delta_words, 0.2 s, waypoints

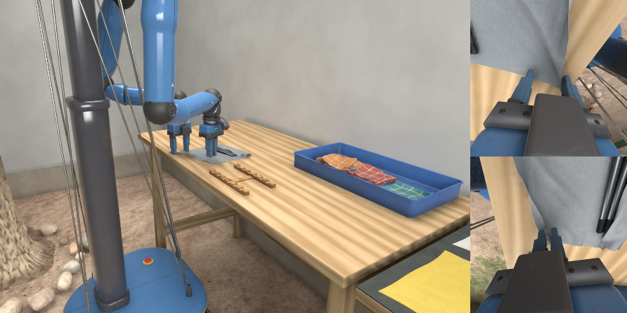R -90 441 1321, -1 100 -1, 63 1 78, 12. L -233 464 1431, 0 100 0, -70 0 -72, 56. Base. Camera 478, 0 32 95, 100 -1 0

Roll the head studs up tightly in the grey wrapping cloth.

R right 1 down 11 tipaway 0 L left 1 down 2 tipaway 0 open 1 B500501500
